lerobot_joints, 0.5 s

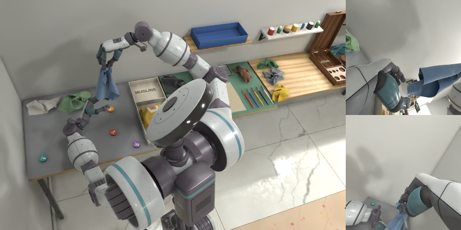R joints 80 45 -44 102 100 -64 -16, 705 -84 489, 4 40 -91, 42 82 38, 0, tips 20 48 154, 30 64 155, 6 62 153. L joints 42 0 -8 61 111 -72 3, 729 -78 187, -41 -85 34, -90 44 0, 49, tips 21 -23 153, 30 -93 155, 5 -93 154. Torso joints 524. Base. Camera -303 412 1531, 43 -44 -78, -61 -79 10
{"right_j1.pos": 79.8, "right_j2.pos": 45.0, "right_j3.pos": -43.6, "right_j4.pos": 102.0, "right_j5.pos": 99.6, "right_j6.pos": -63.8, "right_j7.pos": -15.5, "right_grip.pos": 0, "right_thumb_x.pos": 20.0, "right_thumb_y.pos": 47.9, "right_thumb_z.pos": 153.8, "right_index_x.pos": 29.7, "right_index_y.pos": 63.7, "right_index_z.pos": 155.2, "right_middle_x.pos": 6.2, "right_middle_y.pos": 62.0, "right_middle_z.pos": 152.8, "left_j1.pos": 42.0, "left_j2.pos": -0.3, "left_j3.pos": -7.8, "left_j4.pos": 60.6, "left_j5.pos": 110.9, "left_j6.pos": -72.2, "left_j7.pos": 2.8, "left_grip.pos": 41, "left_thumb_x.pos": 21.1, "left_thumb_y.pos": -23.5, "left_thumb_z.pos": 152.9, "left_index_x.pos": 30.0, "left_index_y.pos": -92.9, "left_index_z.pos": 154.8, "left_middle_x.pos": 5.3, "left_middle_y.pos": -92.7, "left_middle_z.pos": 154.3, "t1.pos": 523.9, "forward.pos": 0.0, "left.pos": 0.0, "turn_left.pos": 0.0}

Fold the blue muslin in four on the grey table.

{"right_j1.pos": 79.8, "right_j2.pos": 45.0, "right_j3.pos": -43.6, "right_j4.pos": 102.0, "right_j5.pos": 99.6, "right_j6.pos": -63.8, "right_j7.pos": -15.6, "right_grip.pos": 0, "right_thumb_x.pos": 25.7, "right_thumb_y.pos": 81.8, "right_thumb_z.pos": 139.2, "right_index_x.pos": 28.5, "right_index_y.pos": 39.9, "right_index_z.pos": 144.3, "right_middle_x.pos": 6.8, "right_middle_y.pos": 54.5, "right_middle_z.pos": 149.3, "left_j1.pos": 40.4, "left_j2.pos": -1.6, "left_j3.pos": -8.8, "left_j4.pos": 64.1, "left_j5.pos": 109.6, "left_j6.pos": -70.0, "left_j7.pos": 4.4, "left_grip.pos": 41, "left_thumb_x.pos": 21.3, "left_thumb_y.pos": -23.2, "left_thumb_z.pos": 152.9, "left_index_x.pos": 30.0, "left_index_y.pos": -93.0, "left_index_z.pos": 154.8, "left_middle_x.pos": 5.3, "left_middle_y.pos": -92.8, "left_middle_z.pos": 154.2, "t1.pos": 523.9, "forward.pos": 0.0, "left.pos": 0.0, "turn_left.pos": 0.0}
